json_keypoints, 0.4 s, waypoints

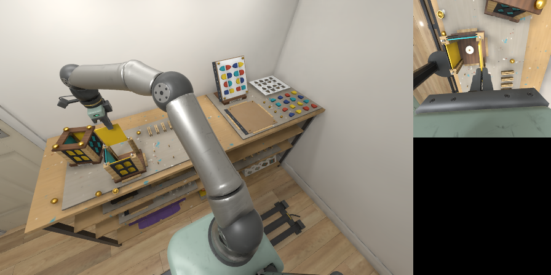R 606 286 255, 1 0 -100, 100 -1 1, 2. Base. Camera 2 116 727, 58 -29 -76, -44 -90 0
{"arm": {"points": [603.9, 285.5, 375.1, 594.7, 285.8, 255.0, 616.6, 285.5, 255.3]}, "base": [0.0, 0.0, 0.000]}

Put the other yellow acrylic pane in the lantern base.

{"arm": {"points": [603.6, 286.1, 317.0, 597.3, 286.3, 196.7, 617.5, 286.0, 197.4]}, "base": [-0.1, 0.6, 0.000]}
